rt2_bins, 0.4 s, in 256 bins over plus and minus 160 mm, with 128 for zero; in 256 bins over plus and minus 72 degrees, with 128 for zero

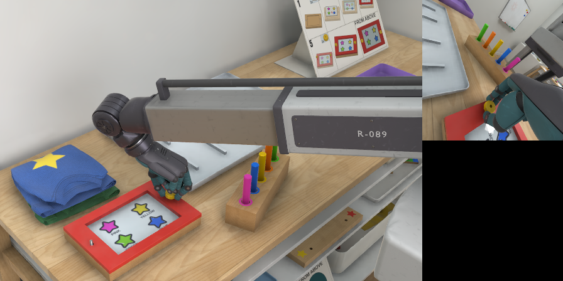R 609 196 54, 0 -1 -100, -79 -62 1, 19, tips 14 29 122, 24 63 123, 6 63 122, -8 29 64, -17 31 56. Base. Camera -114 811 842, 58 -59 -56, -70 -72 3

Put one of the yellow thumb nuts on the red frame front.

0 128 128 129 128 128 132 196 125 115 132 129 133 129 128 133 129 129 128 129 128 128 128 128 128 128
